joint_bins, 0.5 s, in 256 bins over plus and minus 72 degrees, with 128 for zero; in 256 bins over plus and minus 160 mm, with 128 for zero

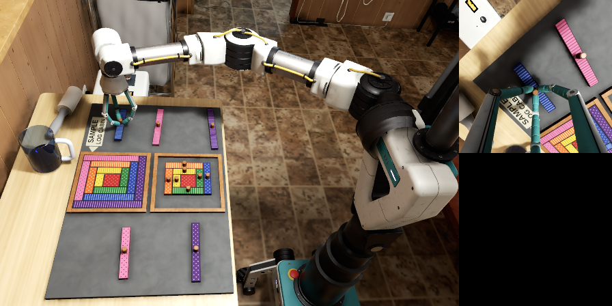R joints 90 40 -85 56 86 -89 -95, 735 -422 42, 0 0 -100, -37 93 1, 10, tips 0 -12 200, 10 6 200, -9 5 200. Torso joints 288. Base. Camera 530 456 953, -13 -63 -77, -99 7 11

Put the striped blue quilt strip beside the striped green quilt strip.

130 141 128 171 130 123 192 0 128 130 127 126 128 127 129 127 128 128 128 128 128
